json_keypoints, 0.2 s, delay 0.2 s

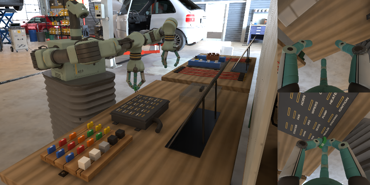R 390 110 978, 0 -1 -100, -97 -24 1, 3, tips 0 -12 145, 5 7 143, -5 7 143. L 360 442 1041, 0 0 -100, 24 -97 0, 71, tips 0 43 146, 37 -22 146, -37 -22 146. Base. Camera 1135 -645 1334, -65 68 -34, 72 69 -1
{"right": {"points": [390.8, 110.5, 1098.2, 401.4, 112.3, 978.2, 379.3, 106.9, 978.3], "thumb": [0.0, -11.6, 144.9], "index": [5.0, 6.6, 143.4], "middle": [-4.7, 6.7, 143.3]}, "left": {"points": [359.9, 441.9, 1160.6, 370.9, 397.7, 1040.7, 348.8, 485.8, 1040.6], "thumb": [0.0, 43.4, 146.5], "index": [37.5, -21.9, 146.3], "middle": [-37.5, -21.9, 146.3]}, "base": [0.0, 0.0, 0.000]}

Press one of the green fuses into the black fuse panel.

{"right": {"points": [384.7, 148.8, 1069.2, 416.7, 156.5, 949.2, 352.4, 140.6, 949.3], "thumb": [0.0, 24.5, 115.6], "index": [-29.8, -17.7, 100.5], "middle": [29.9, -17.7, 100.4]}, "left": {"points": [360.0, 441.5, 1160.7, 371.0, 397.2, 1040.7, 348.8, 485.6, 1040.6], "index": [37.8, -22.0, 146.3], "middle": [-37.8, -22.0, 146.3]}, "base": [-0.1, 0.2, 0.000]}
